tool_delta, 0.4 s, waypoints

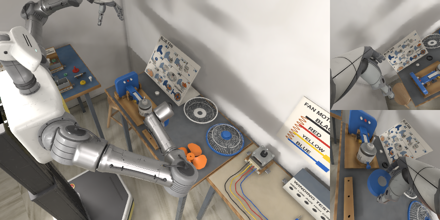R 1 1022 770, 1 100 0, 8 0 100, 52, tips 11 5 134, 17 97 136, 7 48 67, -11 46 60. L -281 644 1141, 0 100 0, -83 0 -56, 104, tips 9 10 133, 25 -112 135, 7 -113 135, -11 -113 131. Base. Camera 1959, 1 77 63, 100 -1 0

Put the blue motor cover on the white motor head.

R558568431500500500485t501522499i501479499m500500500r500500500 L500500500500500500500 B500500500
